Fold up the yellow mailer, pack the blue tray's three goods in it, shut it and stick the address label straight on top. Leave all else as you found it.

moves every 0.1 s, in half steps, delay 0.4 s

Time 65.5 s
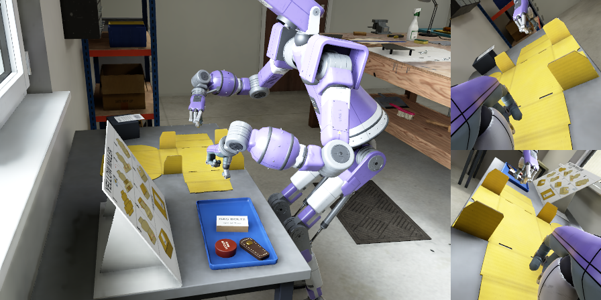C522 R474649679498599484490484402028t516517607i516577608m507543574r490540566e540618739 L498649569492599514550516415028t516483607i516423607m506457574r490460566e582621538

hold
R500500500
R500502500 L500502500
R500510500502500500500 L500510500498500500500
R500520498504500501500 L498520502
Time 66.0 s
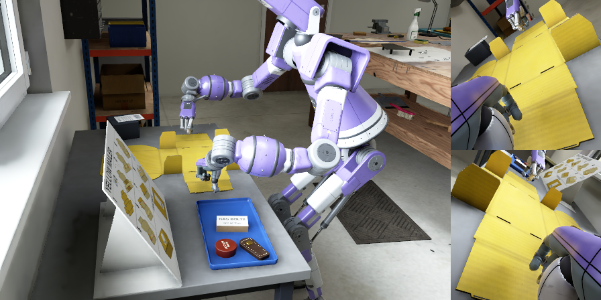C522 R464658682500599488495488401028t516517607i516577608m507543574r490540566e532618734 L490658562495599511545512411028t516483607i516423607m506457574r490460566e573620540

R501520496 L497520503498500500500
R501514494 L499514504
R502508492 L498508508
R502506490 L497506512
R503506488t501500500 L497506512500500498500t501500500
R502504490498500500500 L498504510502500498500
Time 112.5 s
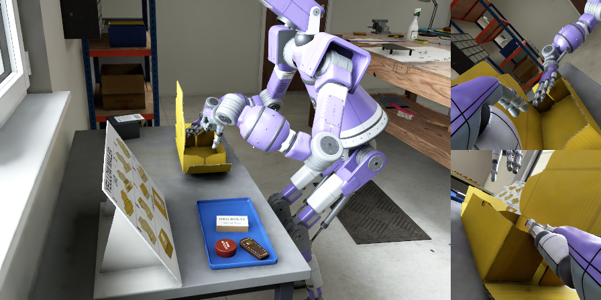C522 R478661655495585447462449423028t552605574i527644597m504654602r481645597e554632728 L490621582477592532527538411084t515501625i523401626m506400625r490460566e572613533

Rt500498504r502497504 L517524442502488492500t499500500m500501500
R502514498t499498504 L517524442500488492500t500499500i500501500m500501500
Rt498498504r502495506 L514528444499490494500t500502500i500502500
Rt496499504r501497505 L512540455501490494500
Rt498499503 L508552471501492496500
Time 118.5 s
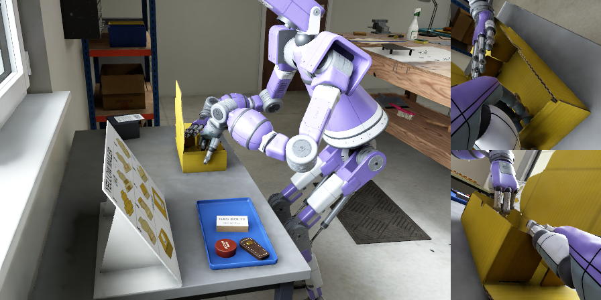C522 R478660655496585447461450423029t551605574i527644597m504654602r482647596e554632728 L485650598470593479521485403024t515473623i523433625m506435623r490458560e559620545

Rr498496504 Lt503477492i499512497m500508497
Rr498492507 Lt503476491
Rt499500500r498492506 Lt503475491i498512496m499508497r500500499
Rt500500499r497497502 Lt503474491i498512496m499508497
Rr497497500 Lt504473489m499509496
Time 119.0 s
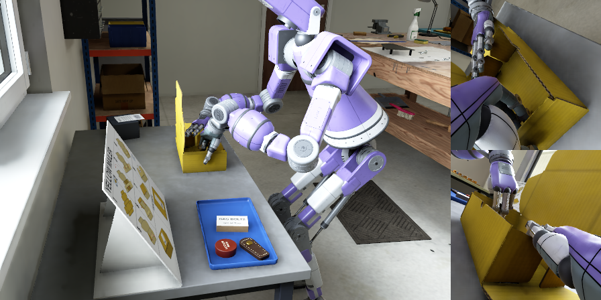C522 R478660655495585447462449423029t551605575i527644597m504654602r483645598e554632728 L485650597469593480520485403017t515469623i524435625m506438623r490458559e560620544

Rr498500498 Lt504472489i498513496r500500499
Rt501499503r498500499 Lt504471488i498513495m500510495
Rt502498504r498503497
Rt499498504r499503497 L499504504504500501500r499499499
L500502498510502502500
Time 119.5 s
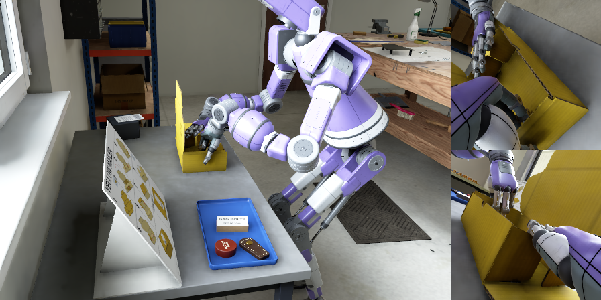C522 R478661655496585447462450422028t550606573i527644597m504654602r482642599e554632728 L485650597469593480520486403016t514469623i524437625m506439623r490458557e560620544

Rr500502499 L501500494518502502500
Rt497499504r501498503 L502502492520500502500
Rr501497504 L501502494520500502500
Rt497499504 L501502496520500504500t505476490i498514495m499512494
Rr500499502 L501502496520500504500
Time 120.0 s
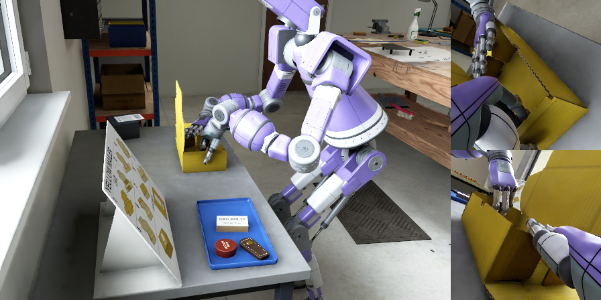C522 R478661655497585447461451422028t552606573i527644597m504654602r481645596e553631728 L485650597468593481521487403015t514468623i523437625m506439623r490457556e561620544

Rt498498504 L499502494518500504500
Rr500499502 L499504494516500501500
Rt497498504r501497504 L499504494514500501500
Rt499498504 L499504494514500503500t506479492i498515495m500514494
Rt499498503 L500504492514500503500
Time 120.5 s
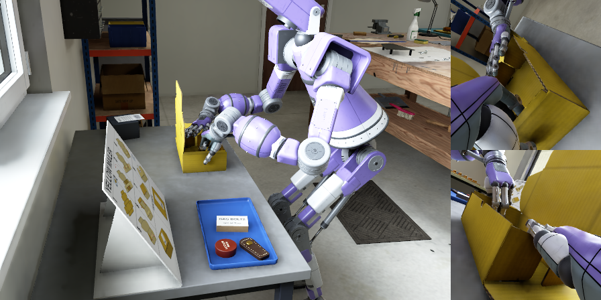C522 R478661655497585447461450422028t552606573i527644597m504654602r482644597e553631728 L485650596465594497520504402012t514465622i523437625m505438623r489457556e568621541

Rt499499503 L500504492514500503500t506481492i498516494m500515492
L499504494
L499504494t506483494m500517491
Rt497499502
Rt498499502
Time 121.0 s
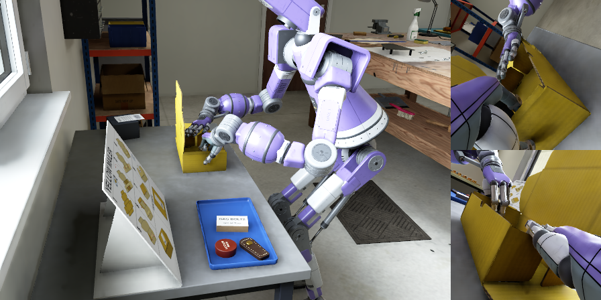C522 R478660655497585447461450422029t552605575i527644597m504654602r483645597e553631728 L485650595463592509520518404011t513462621i523436625m505436624r489457556e572621541

Rr499497504
Rt497500502
Lt507484494m499518490
Rt497500501r499497503 L501504494504500501500
L500504492508500502500
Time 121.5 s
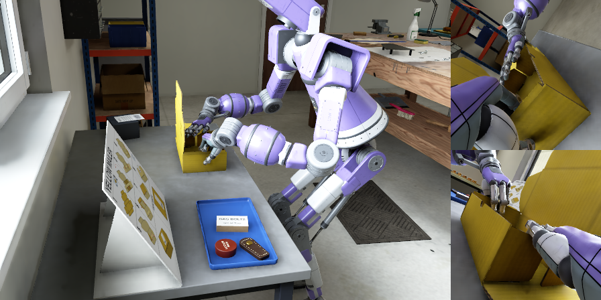C522 R478660655497585447461450422029t552605575i527644597m504654602r483645597e553631728 L485650595462591514520523405010t513461621i524435625m506436624r489457556e574622541

Rr499497503
Rt498500502r499496505
Rr499496505 Lt507486495m498519489
hold
Rt498499502r499496505
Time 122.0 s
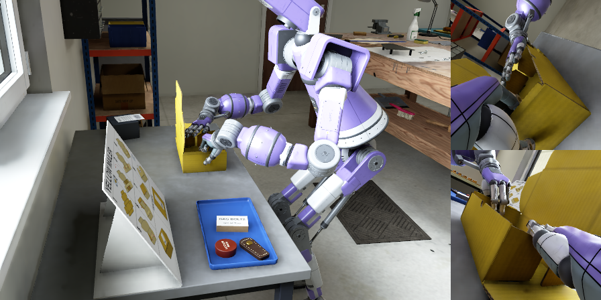C522 R478661655496585447461450422028t550605574i527644597m504654602r482646597e554631728 L485650595461591516519525405010t514461621i524435625m507436624r489457556e574622541

Rt499498503
Rr500494505 L499504496497498497500t508490497i498513496m502514492
Rt498499502 L498506498485498495500t507494498i498510496m502512493
Rt497500502 L498508500475500494500t506497500i499509497m501510495
Rt498500502r500496504 L500510500473500494500t505499500i499508497m500509496
L500512500477500495500t504500501m500508497
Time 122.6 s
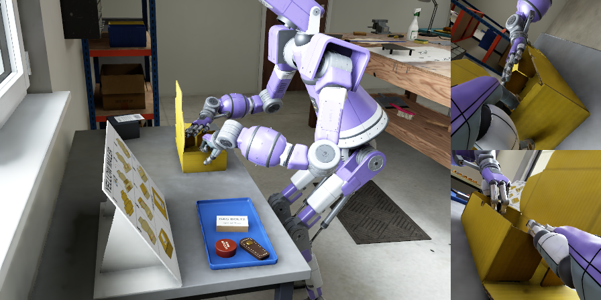C522 R478660655496585447462450422028t551605574i527644597m504654602r482647595e554631728 L486650595461591517519526405010t513461621i524436625m503436624r489457556e575622541

L498514498481500494500t502499500i499507498
Rt499499503 L501518496485500495500t501499500
Rt499498503r499498503 L501520494489498496500i499505499m500505498
Rt499498503 L502522492491498496500m500504499
Rt499498503r499498502 L500526492495500497500t501499499i500504499
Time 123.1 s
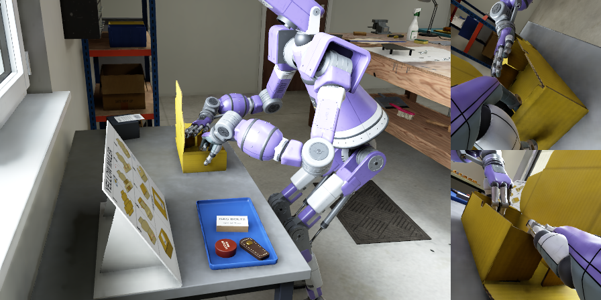C522 R478661655497585447461450422028t551606574i527644597m504654602r483642600e553631728 L485650595464593501520509402012t516464623i524436625m506437623r489457556e570620541

Rt499499503r499499502 L500526490
Rt498499502r499499501 L502528490t500495498i500503500m500500502
Rr499499501 L503530488t500495499m500499502
Rt500498502r499498502
Rt499499502
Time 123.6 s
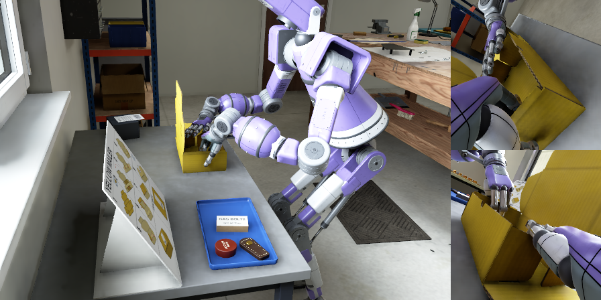C522 R478661655496585447461450422029t551605574i527644597m504654602r483643599e553631728 L485652596465594494520502402012t516465623i523437624m506438622r489456555e567620541

Lt500496499
Rt498500503
L502528490t500498499i500502499
L502526492495498495500t500499500i500501500
Rt497499503r500498503 L501522494493498494500t500501500i500499500m500499500
Rt501497503 L500514498489500494500t500502500i500499500m500498500
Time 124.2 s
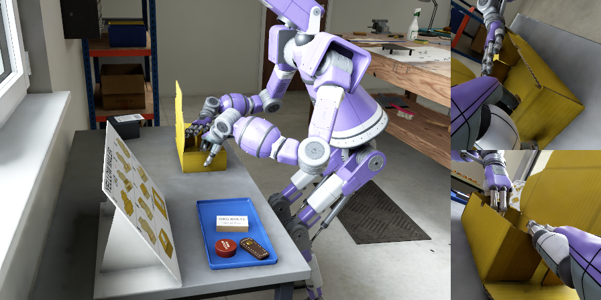C522 R478661655497585447461450422028t550605574i527644597m504654602r482645597e553631728 L485652596465593494520501402013t516464623i523436625m506436624r489456555e567620541

L500508500487500493500t500503500i500498500m500498500
Rt500498503r500498503 L499500504487500495500m500498500
Rt500498503 L499494506488500497500
Rr499498503 L497490505490500498500
L497492503492500498500
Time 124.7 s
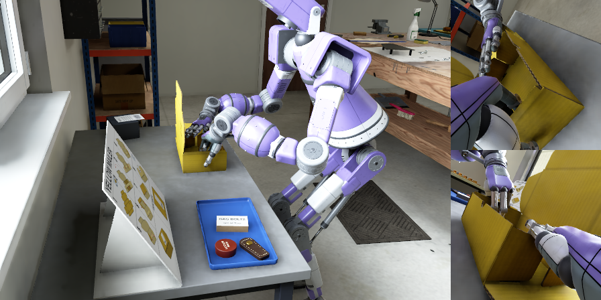C522 R478661655497585447461450422028t552605574i527644597m504654602r482646596e553631728 L485652596466593491520498402015t516465623i523434625m506435624r489456555e566620542

Rt499499502r498496505
Rr498495505 Li500503499m500501500
Rt499500501 Lm500502500
Rt499500501r498495506 L498500500t500499500i499504499
Rr498494506 L498500500502500500500t499501501i500501500m501501501r501503510
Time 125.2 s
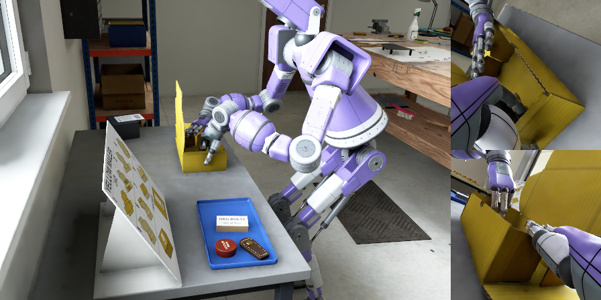C522 R478660655496585447461450423029t552604575i527644597m504654602r483648594e554631728 L485650596469593481520487403021t516468623i524430625m506433624r489457556e561620543

L498500500508500500500t499503501m500498501
Rr498494505 L498500498516500501500t500490497i500506499m500504499r501502507
Rr498495504 L501500496520500504500t502477492i498513497m499510496r500500499
Rt500499500r498494505 L501500494520500504500t503471488i498517495m499514494
Rt500499500r498495503 L501502494520500504500t503475489i498513496r500500497
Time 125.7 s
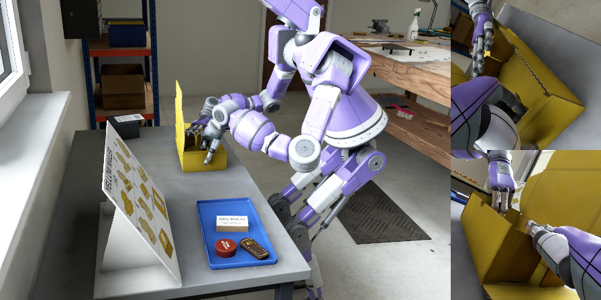C522 R478660655495585447462449423029t551605575i527644597m504654602r483647596e554632728 L485650597469593481520487403021t516469623i523431625m506434624r489458558e561620543

Rt499500500r499495504 L499502496520500504500t504475489i499514495m500513495r500500497
Rt501500500r498497501 L499502496518500504500
Rt503498502r499499499 L501500494516500503500m500514494r500499497
Rt501499503r499500499 L501502494514500503500t504477490
Rr499502498 L501504494514500501500i497514495m499515493r500499497
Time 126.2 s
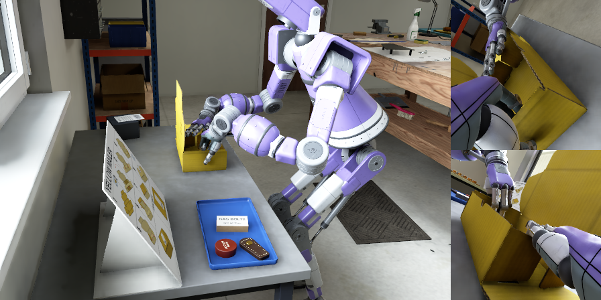C522 R478660655495585447462449423029t550605574i527644597m504654602r482646597e554632728 L485650596466594495520503402012t515463622i523435625m505437624r490459562e567620541

Rt498499503r499500500 L499502494516500501500
Rt497498504r499503498 L500502492514500503500
L500502492t505479491m499516492r500499498
Rt497499504
Rt496499504r500499502 L499500494
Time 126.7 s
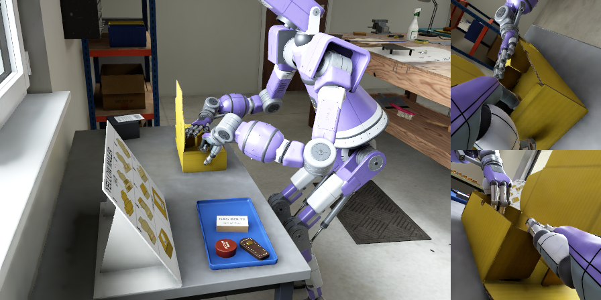C522 R478661655497585447461451422028t554606572i527644597m504654602r482643597e553631728 L485650595463593508520516403010t514461621i524436625m507436625r490458558e572621540

Rr500497503
Rt497498504r500497504
Rt499498504r500496504 Lt505481492i498515495m499518491
Rr500496504 L499500494502498500500
L499500494506498501500
Rr499498502 L499500496508498502500
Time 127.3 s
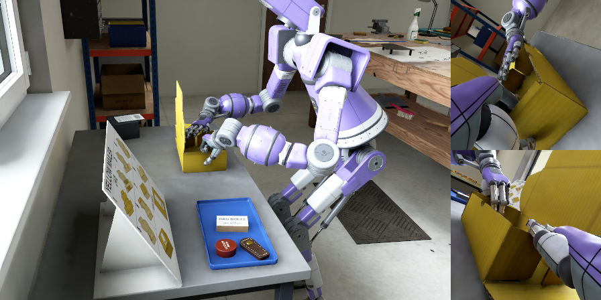C522 R478661655497585447461450422028t551606573i527644597m504654602r482645596e553631728 L486651595462592514519522404009t514460621i523435625m506435625r490456556e574621540

Rr499499502
hold
Rr499499502
Rt499498503r499498503
Rr499498503
hold
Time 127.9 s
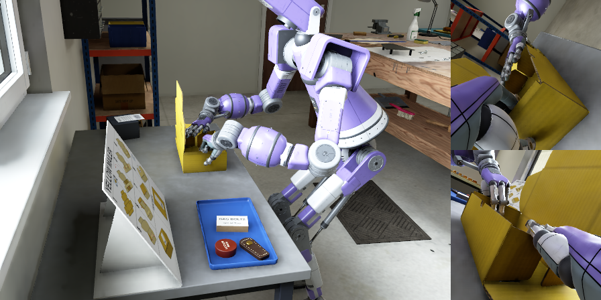C522 R478661655497585447461450422028t552605574i527644597m504654602r483643598e553631728 L486651595461591516519525405009t515460622i523436625m507435625r490456556e575622540

Rt499499503r499497503 L497500495502500498500
Rr498498503 L497500493506500499500t505482492m498519490
Rr498497503 L499502494508498502500
Rr499497504 L499502494506498501500
Rt498499502r499497504
Rr499497504
Rr499494506
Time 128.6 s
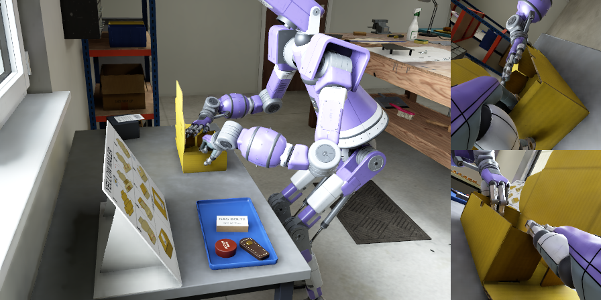C522 R478660655496585447461450422029t552605575i527644597m504654602r483645597e553631728 L486651595462591518519527405009t515460622i523436625m506435625r490456556e575622540

Rr499493507
hold
Rt500499502
Rr499497503
L497502495496498499500t505486495i499512496m501515492
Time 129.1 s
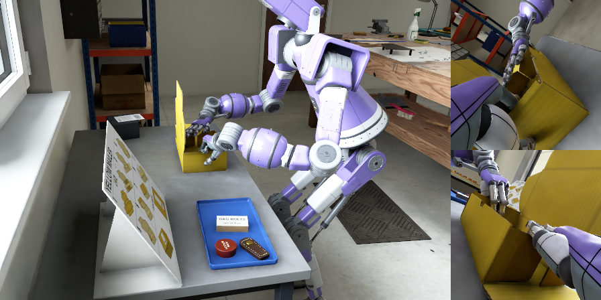C522 R478660655496585447462450422029t551605575i527644597m504654602r482647596e554631728 L486651595461590520519529406009t514460622i523436625m504435625r490456556e576622541

Rt499499502 L496502499480500496500t505492497i499509497m501513493
L497504503469500493500t504495499i499507498m501511494
L497506503469498493500t503498500i499507498
Rr498498502 L498508502477498495500t503498500i500506498m500509495
L498512500483500494500i500505499
Rr498499502 L498516498485500495500t502497499i500503499m499507497
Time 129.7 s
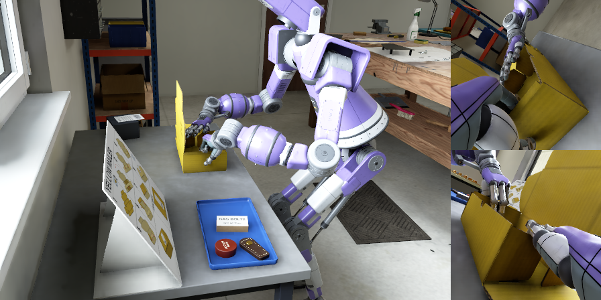C522 R478661655497585447461450422028t551605574i527644597m504654602r483643599e553631728 L486651595462592512519520404010t515460622i523436625m506436625r490457555e574621540

L499518496489500496500
Rr499499502 L501520496490498498500t501497499m500505498
Rr499499502 L499522494i500502500m500504499
L500524492497500497500
Rr499499502 L502528492m500503500
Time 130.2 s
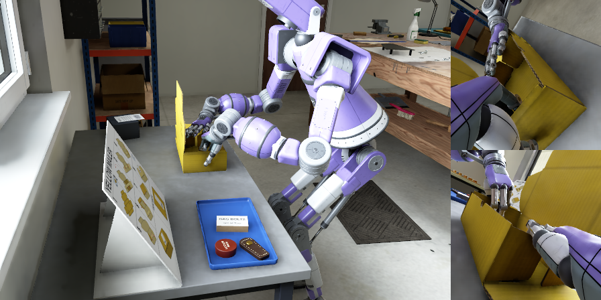C522 R478661655497585447461450422028t551605574i527644597m504654602r482643599e553631728 L485651595465594497520504402011t516463623i524437624m506438623r490457555e568620541

L502530492t500495498m500501501
hold
Rr499496505 L502530490
hold
Rr499495505
Rr499495506 L502526492t500490497i499505498m500504499r500500502
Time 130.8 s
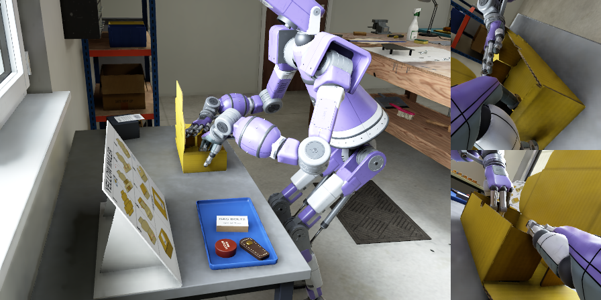C522 R478660655496585447462450422028t551605574i527644597m504654602r482648594e553631728 L485652596464593494520501402011t516464623i524437625m506438622r490456554e568620541

Rr499494506 L501518496495498495500t501484494i499508497m500507498
Rr499494507 L498508502491498494500t501483494m500508498
Rr499494506 L497502505489498494500i499508498
Rr499494506 L496498509491500496500
Rt500500501r499495504 L495496511490500498500
Rr499494505 L495494511490500498500t502482493
Rt499500500r498496502 L497496512
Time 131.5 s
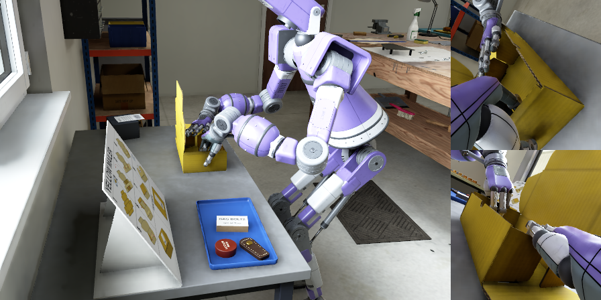C522 R478660655495585447462449422029t551605575i527644597m504654602r482647596e554632728 L485652595466594491520497402009t516462622i524437624m506439623r490456555e566620541

Rt499500500r498496503 L497500512494500499500t501480492i499505498m500504498
Rr499498500 L497500512m500503499
Rt498500502r499500499 L497500512497500497500t501480492i499504499
Rr500500498
Rr500502498 Lt502479492
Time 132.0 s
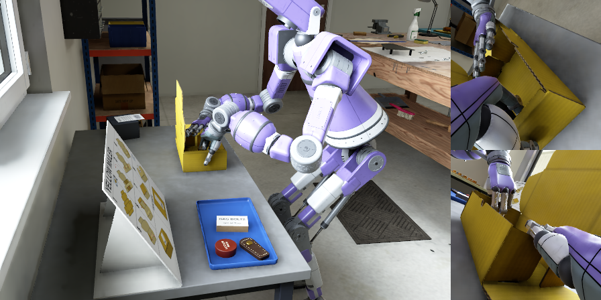C522 R478661655495585447462449423028t551605574i527644597m504654602r482644598e554632728 L485651596468593483520489403009t516465623i523439624m506441623r490456556e562620543

Rt499498503r500503497
Rt499497504r501501501
Rt500497504
Rt498498504
Rt498499504 L498500510500502500500t502473488i499507498m500506498
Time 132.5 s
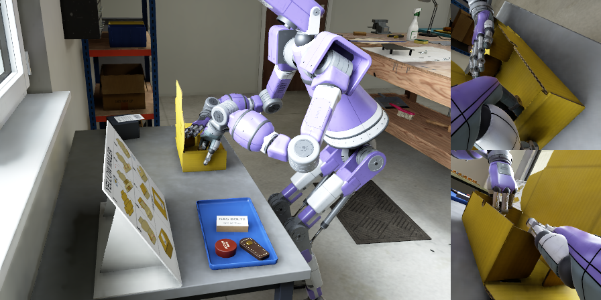C522 R478661655497585447461450422027t552606572i527644597m504654602r481645596e554632728 L485651597469593480521486403010t516465624i523439624m506441623r490456556e561620544

L496500511498502500500t503469486i499509497m500508497
Rt497499504r500499502 L495500513496502499500t503469485
Rt497499504 L497500514496500499500t503467484i499510496m499509496
Rt498498504r501498503
L498498508502500500500i499510497
Rt499498503 L499498506508502502500i499509497
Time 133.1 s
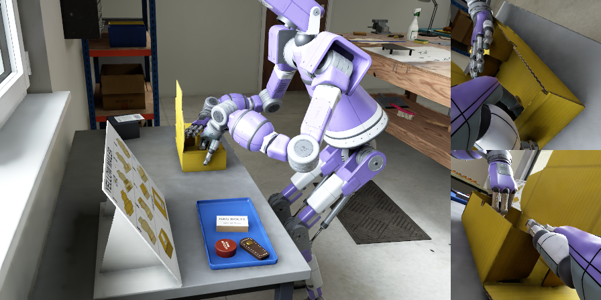C522 R478661655497585447461450422028t552605574i527644597m504654602r482646596e553631728 L485651597469593480520485403009t516465623i523440624m506442623r490456556e560620544

Rt498499503r500497504 L499500504514502503500
Rt499499502 L500500502518500504500
Rr500496504 L500498500520500504500
Rt497499502r500495505 L500498498520500504500
Rt498499502 L501498496520500504500
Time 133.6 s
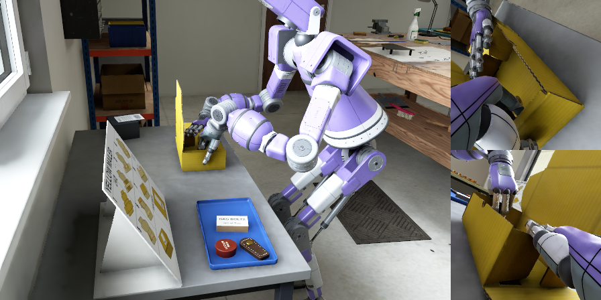C522 R478660655497585447461450423029t552605575i527644597m504654602r482646596e554631728 L484651597469593479520485403007t515464623i523441624m505442623r490456556e560620544

L501498494520500502500
Rt499499502 L501498494522500503500t504471485i498510496m500512494r500501499
L502498492520500504500
L500498490518500504500
Rt500499503 L500496490518498504500
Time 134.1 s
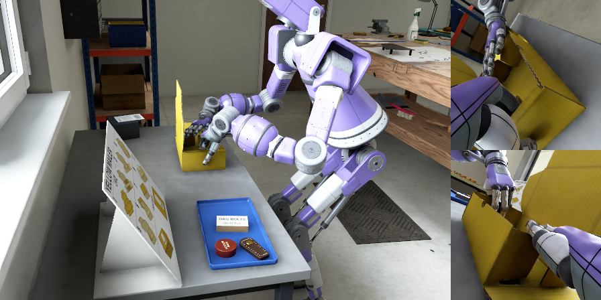C522 R478661655497585447461450423029t551605574i527644597m504654602r483644599e554631728 L484651597466594495520502402006t515462623i523440624m505441624r490456556e566620542

L499496487518498504500
L499498487516498503500
Rt498499502 Lt503470485i499512495m500515492
Rt498498503r499499502
Rt499498503
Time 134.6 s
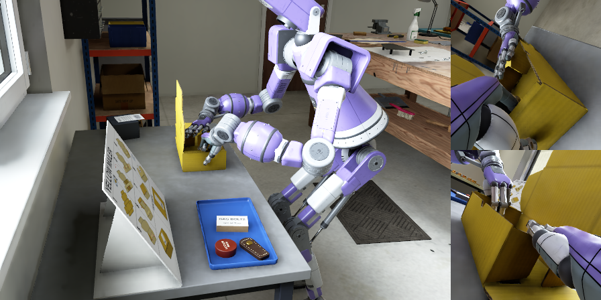C522 R478661655497585447461450423028t551605574i527644597m504654602r483644598e553631728 L485651596464593508519516403006t515462623i523440624m505440625r490456557e571621540

Rt498499503r499499501
Rt498500502 L499498496
Rt497500502 L498498498498498498500t503474488i498510497m498514493
L498504500489498496500t502479491i498507498m498512494
Rt498499503r499498502 L497506503481498494500t501483493i498506498m498510495
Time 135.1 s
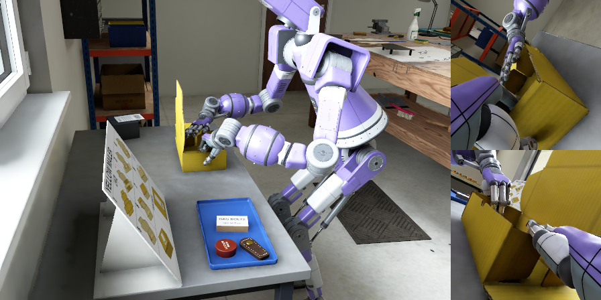C522 R478661655497585447461450422029t551605574i527644597m504654602r483645597e553631728 L485650595461591515519523405005t516461623i524441624m507440625r490456557e573621540

L499506506479500493500t501485495i499505499m499509496
L499506506481500494500t500487496i499504499
Rt499498503r499499501 L497508503482500496500t500488496i499503499m500507497
Rt500498503 L498512502484500497500
Rt499498503r500500501 L498514502t501489496
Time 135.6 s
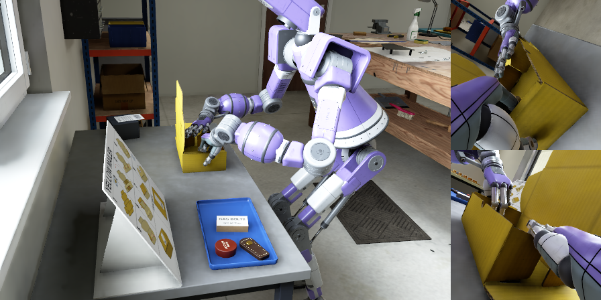C522 R478661655497585447461450422028t551606574i527644597m504654602r482644598e553631728 L485651595464593506520514403006t516461623i524440625m506440625r490457555e571620540

Rt499499503 L498518500495500497500i500502500m500505498
Rt498499504r500499502 L498520500
Rt498499503 L498524498
Rt500498503r500498503 L498528498t501490496
Rt499498503r500497504 L500530498t500491497i499504498m500504499
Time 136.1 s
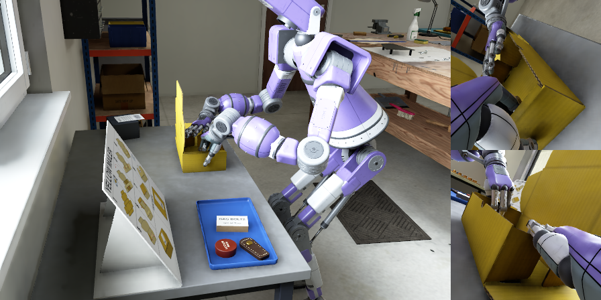C522 R478661655497585447461451422028t550606574i527644597m504654602r482645597e553631728 L485651596465594495520502402006t516462624i523440625m506441624r490457555e567620541

Rt502497503
Rt500498502 L501530496
Rt500499502r500494506
Rt499500502
Lt500491498i500502500m499503500
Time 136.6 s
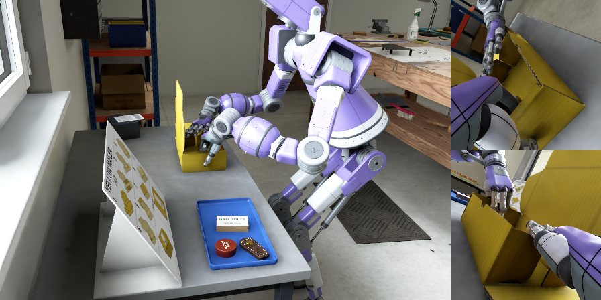C522 R478660655496585447461450422029t551605575i527644597m504654602r482647595e553631728 L485652596465593494520501402006t516463623i523441625m507442624r490457554e567620541

R502516500t500498502r499498502 L501534496t500492498
Rt498498502 L501538496m500502500
R500512500t499498502 L501540494m500502499
Rt503497503 L501542494
R500510500r499499501 L502544492t500492497
R500508500t503498502 Lt500492498
